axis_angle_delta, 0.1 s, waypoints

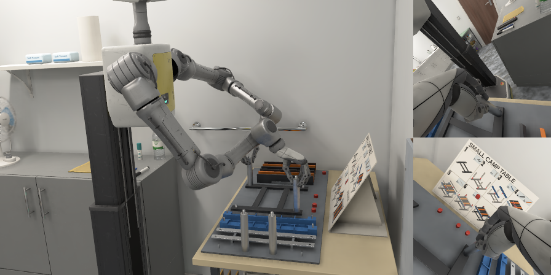R 579 100 138, 0 1 -100, 100 -1 0, 4, tips 17 40 133, 22 52 131, 4 70 137, -12 61 132. L 376 382 137, 0 0 -100, 87 49 0, 11, tips 17 -38 133, 26 -60 133, 5 -71 136, -11 -64 131. Base. Camera 577 -1435 687, -21 95 -23, 98 20 -6

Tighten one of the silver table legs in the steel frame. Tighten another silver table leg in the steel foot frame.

right position: 0.1 -0.6 -0.2; rotation: -0.99 0.00 0.11 0.6; gripper: 0.1; thumb: 0.0 0.1 0.0; index: 0.1 0.1 0.0; middle: -0.2 0.0 0.0; ring: 0.0 0.0 -0.1
left position: 0.0 -0.3 0.0; rotation: -0.65 -0.23 -0.73 0.3; gripper: 0.6; thumb: 0.0 0.1 0.0; index: -0.1 -0.3 0.1; middle: 0.0 0.1 0.0; ring: 0.0 0.0 0.0
base: 0.0 0.0 0.0
